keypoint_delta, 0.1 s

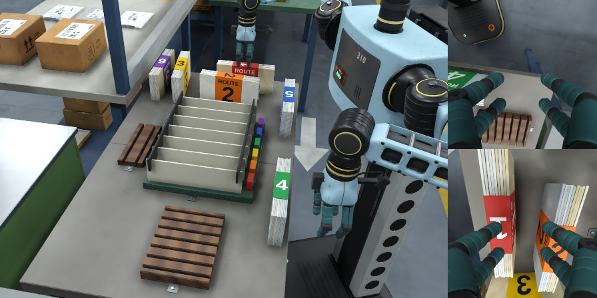R 93 686 1391, 0 100 -1, -16 -1 -99, 47, tips 19 -32 131, 19 31 131, -19 31 131, -19 -32 131. L 226 629 563, 0 100 0, -3 0 -100, 43, tips 19 30 131, 19 -30 131, -19 -29 131, -19 30 132. Base. Camera 811, 2 62 78, 100 -2 0

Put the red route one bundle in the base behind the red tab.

R506506534501500501500501502i500500500m500500500r500499500 L500500500500500495500500504t500500500i500499500m500500500r500500500 B500500500
